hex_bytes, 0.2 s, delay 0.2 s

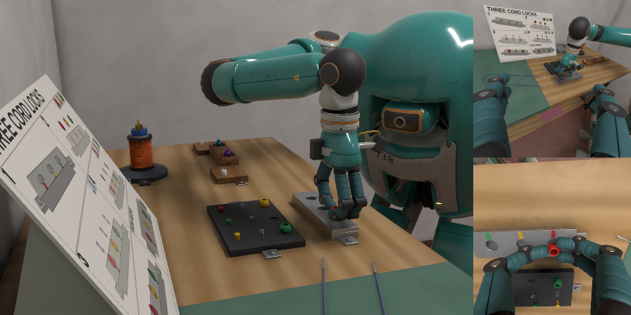R 157 311 698, 0 100 1, 27 1 -96, 10, tips 0 -14 129, 12 13 130, -12 13 130. L 383 122 549, -91 33 26, 24 -8 97, 126, tips 0 75 145, 12 -74 147, -12 -74 147. Base. Camera 338, 0 29 96, 100 2 0

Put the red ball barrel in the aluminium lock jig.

8048018177F17E77E1EF0800800800800800800800800800800800800800800800000800800800800800800800800800800800800
